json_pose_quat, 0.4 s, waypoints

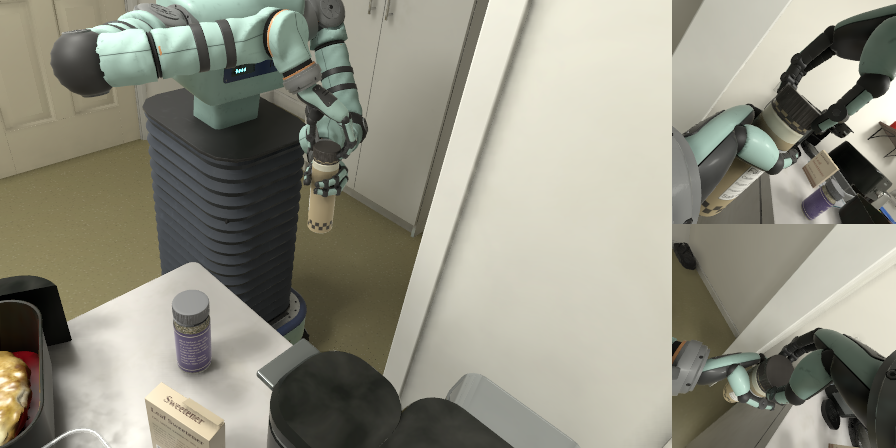R 485 -166 1101, 0 2 -100, 94 34 0, 39, tips 7 12 104, 18 64 105, 4 65 105. L 494 -204 1046, 20 -98 0, -98 -20 0, 9, tips 13 -28 102, 18 -51 103, 4 -50 103. Camera 999 -773 1526, -49 64 -59, 73 68 12
{"right": {"position": [0.485, -0.166, 1.101], "rotation": [0.005, -0.576, -0.817, -0.006], "gripper": 0.039, "thumb": [0.007, 0.012, 0.104], "index": [0.018, 0.064, 0.105], "middle": [0.004, 0.065, 0.105]}, "left": {"position": [0.494, -0.204, 1.046], "rotation": [0.448, 0.548, -0.449, 0.545], "gripper": 0.009, "thumb": [0.013, -0.028, 0.102], "index": [0.018, -0.051, 0.103], "middle": [0.004, -0.050, 0.103]}}

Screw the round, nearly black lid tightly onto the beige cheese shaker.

{"right": {"position": [0.486, -0.165, 1.100], "rotation": [0.003, -0.854, -0.521, -0.001], "gripper": 0.025, "thumb": [0.014, 0.043, 0.096], "index": [0.017, 0.045, 0.101], "middle": [0.004, 0.053, 0.102]}, "left": {"position": [0.504, -0.201, 1.046], "rotation": [0.375, 0.601, -0.376, 0.597], "gripper": 0.000, "thumb": [0.016, -0.047, 0.095], "index": [0.017, -0.040, 0.099], "middle": [0.004, -0.048, 0.102]}}
